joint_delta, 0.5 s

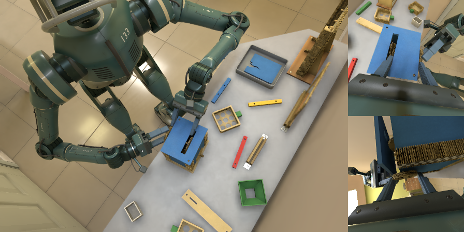R joints 9 38 -31 119 -79 41 23, 375 -19 130, 20 97 -13, 8 -14 -99, 61. L joints 56 46 -58 127 -109 64 6, 408 41 169, 27 -64 -72, -92 -40 1, 67. Torso joints 335. Base. Camera 678 -85 1045, -34 14 -93, 62 78 -11

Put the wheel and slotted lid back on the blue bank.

R500499500498501501498494 L497495493491499504497499 B500500500
